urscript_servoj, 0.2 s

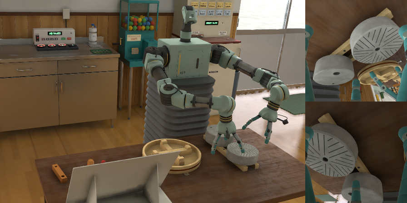R joints 73 13 -74 66 -135 102 -13, 597 -31 107, 0 20 -98, -86 -49 -10, 142, tips 0 -82 147, 71 41 147, -71 41 147. L joints 73 33 -69 74 -125 106 -8, 582 174 139, -5 -31 -95, 98 -21 1, 142, tips 0 82 147, 71 -41 147, -71 -41 147. Torso joints 367. Base. Camera 1938 -1102 958, -84 40 -36, 41 91 7
servoj([1.2733, 0.2319, -1.2845, 1.1458, -2.3480, 1.7882, -0.2271]) # right
rq_move(0) # right
set_thumb([0.000, -0.082, 0.147]) # right
set_index([0.071, 0.041, 0.147]) # right
set_middle([-0.071, 0.041, 0.147]) # right
servoj([1.2692, 0.5733, -1.2076, 1.2881, -2.1774, 1.8522, -0.1365]) # left
rq_move(0) # left
set_thumb([0.000, 0.082, 0.147]) # left
set_index([0.071, -0.041, 0.147]) # left
set_middle([-0.071, -0.041, 0.147]) # left
set_torso([0.367])
set_base([0.000, 0.000, 0.0000])

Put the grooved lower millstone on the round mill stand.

servoj([1.2752, 0.5492, -1.2837, 1.2692, -2.2182, 1.7781, -0.3403]) # left
set_base([0.000, 0.000, 0.0001])
